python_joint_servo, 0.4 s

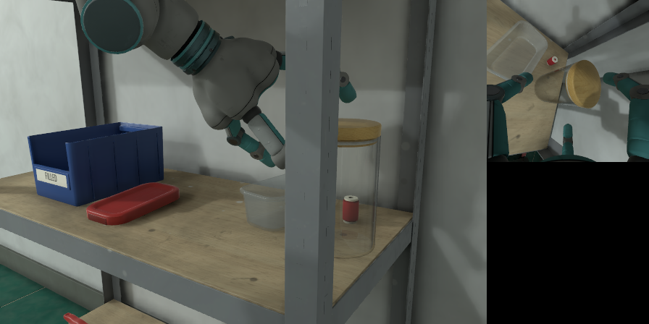R joints -15 28 48 83 -111 38 -147, 693 43 156, 64 -42 -64, -21 -90 39, 147, tips 0 -83 179, 72 42 179, -72 42 179. Camera 184 -218 265, 79 57 -23, 58 -81 -2
arm.servo_j([-0.268, 0.486, 0.830, 1.441, -1.945, 0.671, -2.574])
arm.gripper.move(0.147)
arm.move_thumb(0.000, -0.083, 0.179)
arm.move_index(0.072, 0.042, 0.179)
arm.move_middle(-0.072, 0.042, 0.179)

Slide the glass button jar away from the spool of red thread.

arm.servo_j([-0.224, 0.530, 0.803, 1.392, -1.956, 0.643, -2.613])
arm.move_index(0.072, 0.041, 0.179)
arm.move_middle(-0.072, 0.041, 0.179)
